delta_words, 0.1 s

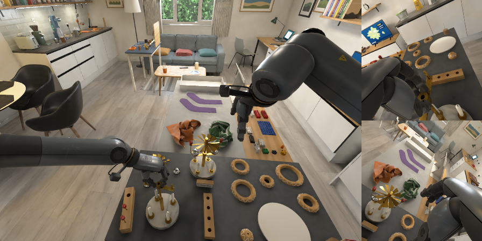R 175 306 378, 0 100 0, 17 0 98, 96, tips 17 -13 122, 29 106 123, 6 107 125, -18 107 121. L -85 557 330, 13 98 -15, -96 9 -28, 12, tips 17 -34 123, 25 -63 124, 6 -61 125, -14 -43 56. Base. Camera 791, 0 62 79, 100 0 0

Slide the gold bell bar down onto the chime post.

R near 1 L down 6 near 1 close 12t502478492i499513495m500514493r500500500 B500500500
